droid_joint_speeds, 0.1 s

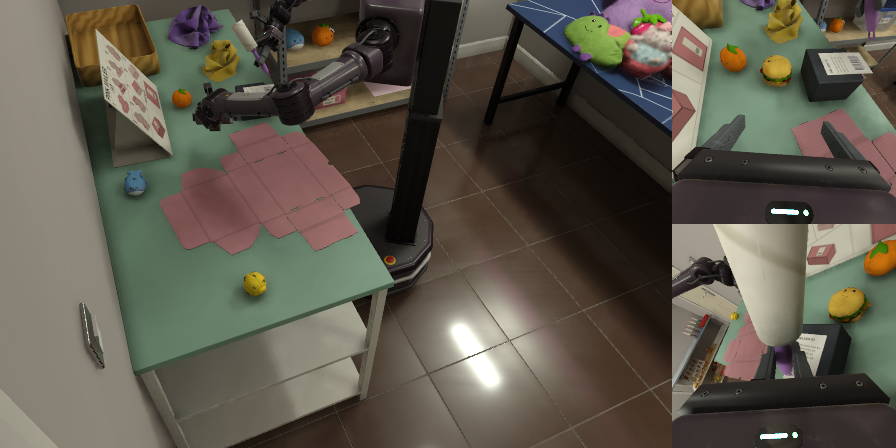R joints 46 61 -59 107 -38 21 -87, 492 -75 952, 19 88 -45, 66 -45 -61, 21. L joints 82 56 -106 82 -30 35 -128, 576 181 885, 18 -75 -64, -97 -23 0, 110. Torso joints 722. Base. Camera 20 1576 2015, 6 -66 -75, -99 -14 4

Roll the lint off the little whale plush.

[0.07, 0.06, 0.08, 0.14, -0.06, -0.02, 0.15, 1.00, -0.02, 0.37, 0.25, 0.31, -0.16, -1.07, 0.99, 0.00, 0.001, 0.000, 0.000, 0.00]
